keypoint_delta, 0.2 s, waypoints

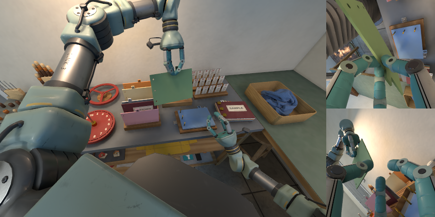R 246 473 369, -43 -51 75, -21 86 46, 27, tips 0 -22 146, 19 11 146, -19 11 146. L 44 296 466, 11 89 -44, -29 46 84, 0, tips 0 9 146, 5 -5 145, -5 -5 146. Base. Head 28 48. Camera 623, 0 75 66, 100 0 0

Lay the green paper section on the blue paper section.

R453489511514454446499445468t500500500i500500500m500500500 L534523491507492473532436432t500471480i470519471m529520471 B500500500 E500500
